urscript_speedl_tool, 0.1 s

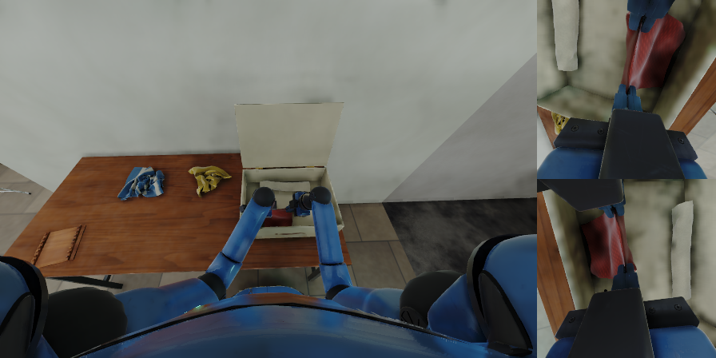R 98 747 381, -39 89 23, -4 -27 96, 3. L -10 747 375, 2 96 27, 3 27 -96, 5. Base. Camera 873, 0 80 60, 100 0 0

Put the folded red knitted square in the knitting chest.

speedl(in_tool([-0.012, 0.053, 0.024, 0.09, 0.01, 0.04]), a=5) # right
rq_move(255) # right
speedl(in_tool([-0.007, -0.053, 0.026, -0.04, 0.00, 0.00]), a=5) # left
rq_move(244) # left
set_base([0.000, 0.000, 0.00])
